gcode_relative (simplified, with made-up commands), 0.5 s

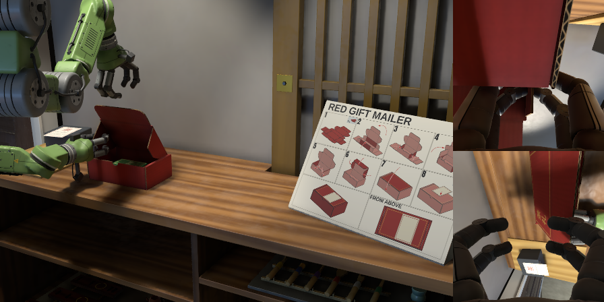R 533 -80 259, 31 0 -95, -95 8 -31, 46, tips 18 -31 131, 18 31 131, -18 31 131, -18 -31 131. L 511 -5 102, 100 5 -5, -5 100 -3, 0, tips 18 10 144, 18 -4 145, -18 -6 144, -18 7 145. Base. Camera -675 -1100 572, 83 46 -31, 48 -88 -2

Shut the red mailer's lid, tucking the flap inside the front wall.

T1 G91 G1 X3.9 Y5.0 Z1.1 A-1.1 B0.4 C3.0 S45.9
T2 G91 G1 X-0.3 Y0.2 Z0.2
